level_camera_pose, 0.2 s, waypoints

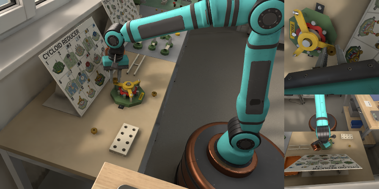R -64 658 870, 0 100 -1, -96 0 -26, 24. Camera 1465, 6 64 76, 100 -10 0
R484665467500600499404500474024

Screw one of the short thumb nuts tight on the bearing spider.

R484665468500600500407500536000
